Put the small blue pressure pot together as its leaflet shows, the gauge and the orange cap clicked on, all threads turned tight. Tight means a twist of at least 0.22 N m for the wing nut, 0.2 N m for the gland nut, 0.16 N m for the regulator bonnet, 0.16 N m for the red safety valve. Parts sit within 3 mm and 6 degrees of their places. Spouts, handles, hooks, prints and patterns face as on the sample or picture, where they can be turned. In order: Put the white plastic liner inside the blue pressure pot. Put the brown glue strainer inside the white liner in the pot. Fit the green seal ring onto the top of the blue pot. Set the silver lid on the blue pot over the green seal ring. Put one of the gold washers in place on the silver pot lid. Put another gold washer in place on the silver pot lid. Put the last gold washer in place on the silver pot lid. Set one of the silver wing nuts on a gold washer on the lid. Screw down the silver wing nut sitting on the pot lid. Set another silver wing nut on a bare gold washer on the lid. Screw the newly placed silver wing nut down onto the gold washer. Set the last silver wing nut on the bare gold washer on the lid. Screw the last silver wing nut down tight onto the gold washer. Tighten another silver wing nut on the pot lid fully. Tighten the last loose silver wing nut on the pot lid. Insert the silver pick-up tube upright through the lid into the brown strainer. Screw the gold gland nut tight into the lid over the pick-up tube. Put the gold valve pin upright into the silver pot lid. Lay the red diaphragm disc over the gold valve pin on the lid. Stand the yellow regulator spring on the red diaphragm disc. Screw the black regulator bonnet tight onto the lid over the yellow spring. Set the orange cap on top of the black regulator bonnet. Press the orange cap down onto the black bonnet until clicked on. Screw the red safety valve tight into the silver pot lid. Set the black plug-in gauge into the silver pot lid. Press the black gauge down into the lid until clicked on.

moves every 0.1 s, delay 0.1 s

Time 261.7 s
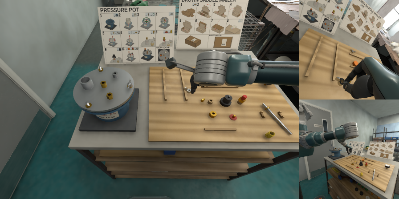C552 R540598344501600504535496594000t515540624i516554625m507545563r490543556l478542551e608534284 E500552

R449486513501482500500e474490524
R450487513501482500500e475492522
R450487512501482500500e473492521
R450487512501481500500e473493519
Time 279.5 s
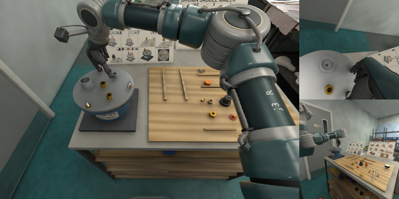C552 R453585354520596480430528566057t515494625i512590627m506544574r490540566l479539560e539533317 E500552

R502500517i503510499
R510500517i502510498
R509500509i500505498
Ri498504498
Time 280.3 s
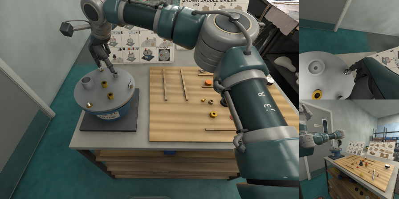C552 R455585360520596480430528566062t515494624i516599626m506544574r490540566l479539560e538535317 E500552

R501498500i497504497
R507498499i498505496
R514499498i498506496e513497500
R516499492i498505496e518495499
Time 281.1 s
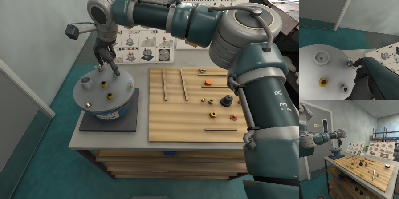C552 R460585355520596481431528567067t515495625i510611620m506544574r490540566l479539560e545532316 E500552

R476500491i505488505
R475501498i506490504
R477502504i506494503
R485502507i507500501
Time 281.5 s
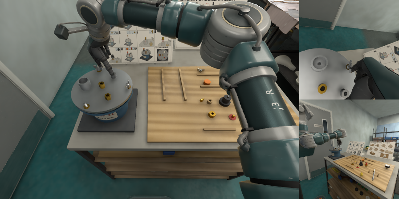C552 R455584357521596481434528570058t515495625i511592626m506544574r490540566l479539560e538531316 E500552

R495502507i507509500
R505502503i507516499
R512502497i507520498e518501501
R511503489i506521496
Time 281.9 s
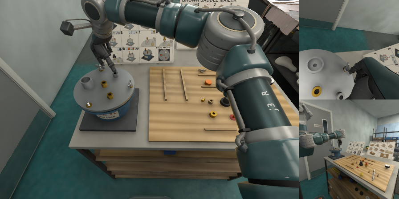C552 R458584361521596481432528568056t515494625i516587628m506544574r490540566l479539560e538533317 E500552

R506503482i504518495
R496502479i503513496
R485501480
R477501486i505504499
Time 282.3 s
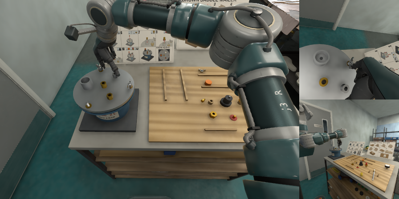C552 R459585354520596481433528569064t515494624i511604624m506544574r490540566l479539560e544532316 E500552

R473501494i509503499
R474501503i510505499
R479502509i511511497
R494502515i509520494
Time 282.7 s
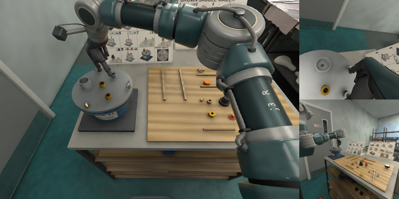C552 R452585357521596480432529568056t515495625i518588628m506544574r490540566l479539560e535533318 E500552

R509502517i506522493
R512500510i503514493
Ri500511494
Ri497506495
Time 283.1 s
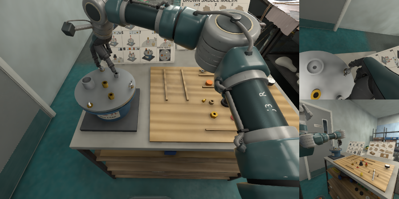C552 R456585361520596480431528566066t515494625i525608623m506544574r490540566l479539560e538535317 E500552

R499500498i495501499
R498500499i493493503e498497499
R494499499i494489505
R490497499i496489505
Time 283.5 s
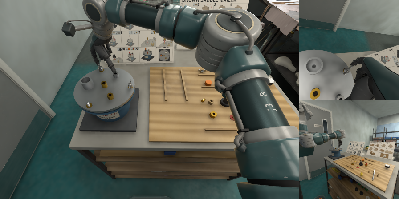C552 R455585361520596480431528566066t515495625i517607622m506544574r490540566l479539560e537534317 E500552

R490494499i497490504
R492490499i499491503
R496487499i499493502
R499488498i500495501
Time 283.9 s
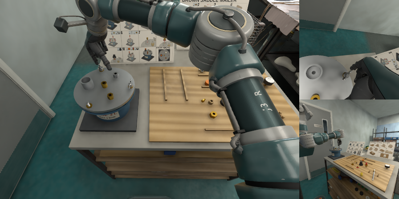C552 R452582361520596480431528566061t515495625i515598626m506544574r490540566l479539560e534533316 E500552

R500493498i500500499
R500498499i501503499
Ri501504499
hold
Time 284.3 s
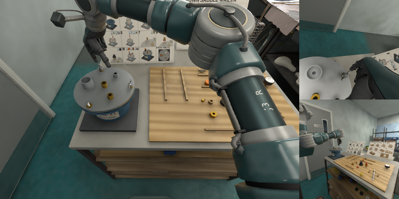C552 R452580361520596480431528566061t515494624i515597626m506544574r490540566l479539560e534532316 E500552

Ri500501500
hold
R500499498
R499499493
R499499488
R499498486
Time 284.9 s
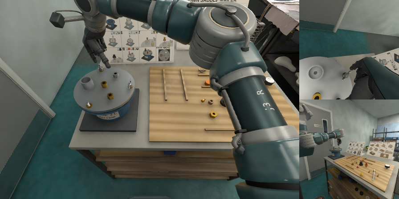C552 R452580359520596480431528566062t515494624i515599626m506544574r490540566l479539560e535531316 E500552

R499498488
R499499492
hold
hold
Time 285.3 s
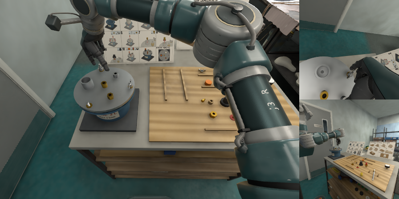C552 R452579356520596481431528566062t515494624i515599626m506544574r490540566l479539560e536531316 E500552

hold
R499506499
R499512499
R500514499
R500512499
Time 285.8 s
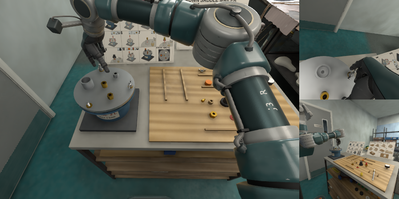C552 R452582356520596480431528566062t515494624i515599626m506544574r490540566l479539560e536532316 E500552

R500507499
hold
hold
R501499503
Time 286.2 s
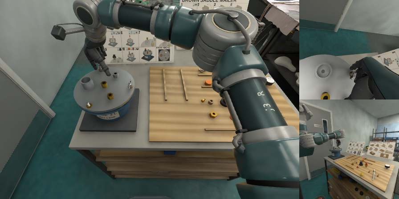C552 R452585356520596480431528566062t515494624i515599626m506544574r490540566l479539560e537534317 E500552

R503499508e498498499
R507500510e500499500
R511499509
R516500504
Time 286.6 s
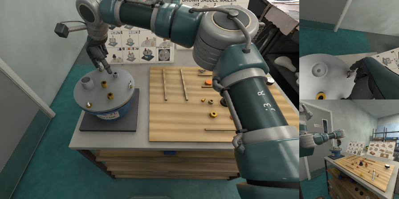C552 R453585359520596480431528566062t515494624i515599626m506544574r490540566l479539560e537533317 E500552

R519500498
R517500490i498498500
R511500483
R500500479i499492502
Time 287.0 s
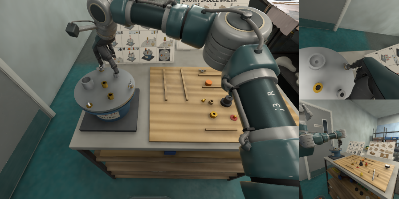C552 R460585359520596481430528566065t515494624i515606624m506544574r490540566l479539560e544533317 E500552

R490500480i501490503
R482500487i503491503
R478500495i504494502
R481501506i504498501
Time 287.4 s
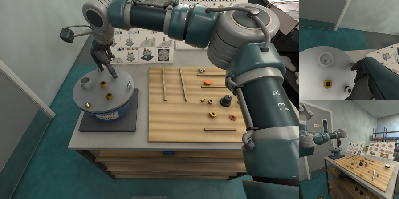C552 R457585353520596481431528567060t515495625i512597626m506544574r490540566l479539560e543532317 E500552

R488501514i503503500
R499500517i502506499
R507500516i501509498e498501500
R507500510i499509498
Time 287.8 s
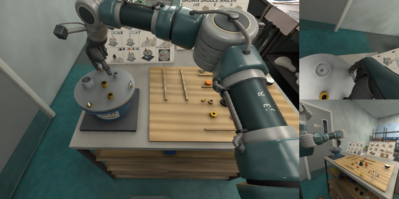C552 R453585359520596480430528566059t515494624i518593627m506544574r490540566l479539560e537534317 E500552

Ri499507498
R502499500i498505499
hold
hold
